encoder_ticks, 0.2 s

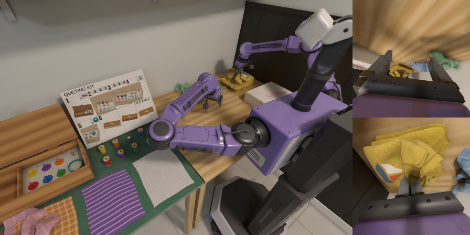R joints 131 27 35 77 -37 -75 44, 635 -264 91, 21 -11 -97, -11 98 -14, 8. L joints 102 69 94 135 -61 -78 35, 414 122 128, 30 -44 -85, 82 57 0, 94. Torso joints 589. Base. Camera -210 636 717, 67 -31 -67, -44 -90 -2
3533,2350,2448,2927,1630,1196,2544,8,3212,2836,3114,3588,1358,1158,2445,94,589,0,0,2048

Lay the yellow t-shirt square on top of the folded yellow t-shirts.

3520,2318,2436,2948,1599,1233,2576,6,3212,2837,3114,3588,1358,1159,2444,94,590,0,0,2048
